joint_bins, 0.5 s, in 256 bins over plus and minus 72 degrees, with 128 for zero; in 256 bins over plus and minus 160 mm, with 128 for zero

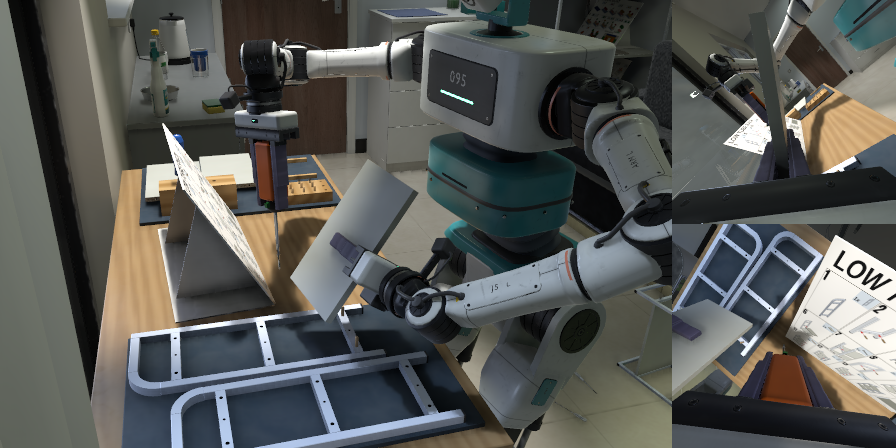R joints 83 38 -73 102 -89 95 44, 458 -121 207, 1 17 -99, 35 -92 -16, 42. L joints 75 61 -112 105 15 45 9, 399 66 192, 6 -100 -4, -80 -2 -60, 12. Torso joints 353. Base. Camera 797 914 675, -37 -82 -43, -91 41 0

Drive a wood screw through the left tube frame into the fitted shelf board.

128 128 128 128 128 128 128 64 139 114 113 108 125 154 186 0 128 128 128 128
